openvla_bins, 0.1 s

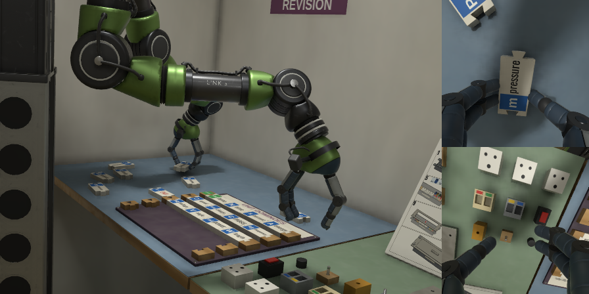R 166 130 1012, -8 98 20, -82 -18 54, 52, tips 0 -35 146, 12 34 147, -12 34 147. L -122 56 1819, -7 98 20, -94 -13 31, 34, tips 0 24 144, 12 -27 146, -12 -27 146. Base. Camera 449, 7 -98 -20

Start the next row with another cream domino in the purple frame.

128 128 128 128 128 128 105 128 128 128 128 128 128 128 128 128 126 125 105 129 118 126 39 128 129 128 128 127 128 128 128 128 128 128 128
